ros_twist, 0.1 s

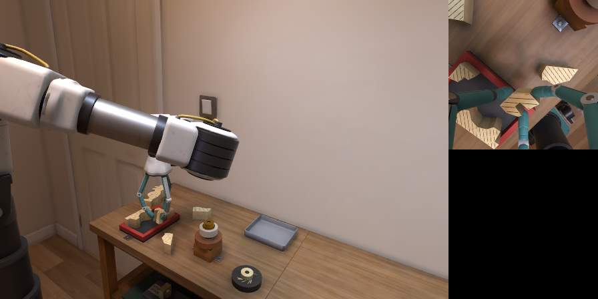R 408 -118 890, -3 -3 -100, -92 -38 3, 32, tips 0 -23 199, 19 10 199, -20 12 200. Base. Camera -67 -821 1394, 70 64 -31, 68 -73 4

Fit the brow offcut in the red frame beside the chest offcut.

twist: {linear: {x: 0.086, y: 0.145, z: 0.004}, angular: {x: 0.42, y: -0.16, z: 2.00}}
gripper: {position: 0.017}
thumb: {thumb_x: 0.000, thumb_y: 0.000, thumb_z: 0.000}
index: {index_x: 0.000, index_y: 0.000, index_z: 0.000}
middle: {middle_x: 0.000, middle_y: 0.000, middle_z: 0.000}
cmd_vel: {linear: {x: 0.000, y: 0.000}, angular: {z: 0.00}}
